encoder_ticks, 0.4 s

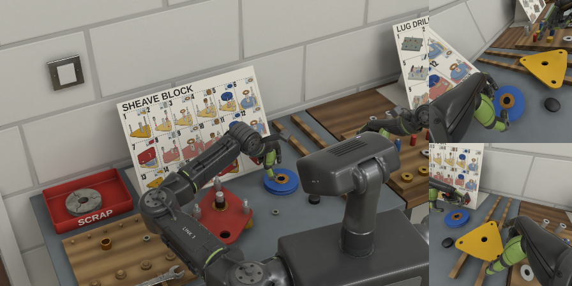R joints 91 77 -78 106 -75 56 -150, 479 -270 89, -7 51 -86, 99 15 1, 69, tips 15 -10 124, 15 104 124, 6 44 74, -10 40 66, -22 39 60. L joints 89 26 -79 92 81 -62 42, 525 -29 54, -16 -26 -95, -86 51 1, 32, tips 16 -14 107, 16 -79 108, 6 -43 74, -10 -40 66, -21 -39 59. Torso joints 303. Base. Camera -752 471 1178, 78 -19 -60, -28 -96 -5
3081,2919,1161,3259,1193,2689,337,69,15,-10,124,15,104,124,6,44,74,-10,40,66,-22,39,60,3063,2346,1154,3090,2965,1344,2527,32,16,-14,107,16,-79,108,6,-43,74,-10,-40,66,-21,-39,59,303,0,0,2048

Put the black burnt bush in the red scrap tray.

3081,2919,1161,3259,1193,2688,336,69,15,-11,124,15,104,124,6,44,74,-10,40,66,-22,40,60,3124,2376,1175,3101,3032,1298,2514,31,16,-15,107,16,-79,108,6,-43,74,-10,-40,65,-22,-39,59,304,0,0,2048
